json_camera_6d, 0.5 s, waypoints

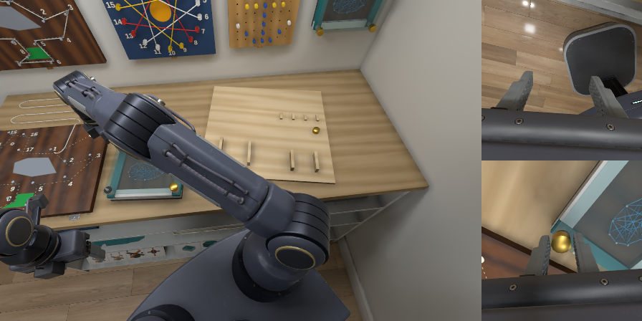R -398 -54 756, 0 53 85, 69 62 -39, 29. L -361 224 529, 0 53 85, 96 -23 14, 72. Base. Head -36 58. Camera 690, 0 -53 -85
{"right": {"position": [-0.398, -0.054, 0.756], "rotation": [0.728, -0.583, 0.361, 0.686, 0.615, -0.389], "gripper": 0.029}, "left": {"position": [-0.361, 0.224, 0.529], "rotation": [-0.267, -0.820, 0.507, 0.964, -0.226, 0.142], "gripper": 0.072}, "base": [0.000, 0.000, 0.000], "head": [-0.627, 1.015]}

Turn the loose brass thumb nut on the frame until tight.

{"right": {"position": [-0.398, -0.055, 0.756], "rotation": [-0.278, -0.816, 0.507, 0.961, -0.236, 0.147], "gripper": 0.029}, "left": {"position": [-0.361, 0.224, 0.529], "rotation": [-0.267, -0.819, 0.507, 0.964, -0.225, 0.143], "gripper": 0.072}, "base": [0.000, 0.000, 0.000], "head": [-0.625, 1.015]}
